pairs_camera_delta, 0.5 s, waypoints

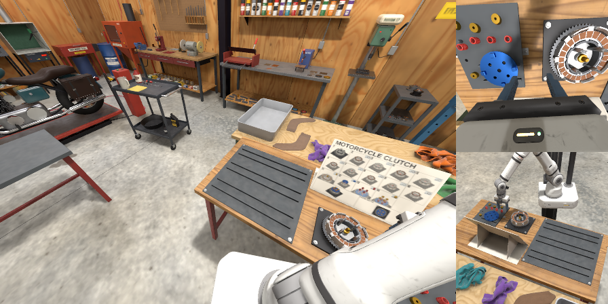R 628 313 551, 0 74 67, -87 -33 36, 61. Base. Camera 1584, 0 -74 -68

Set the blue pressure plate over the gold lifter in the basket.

position x=+98 y=+62 z=+0 rotation rx=-0.2 ry=-1.6 rz=-2.0 grip=+4 | base forward=+0 left=+0 turn_left=+0.0
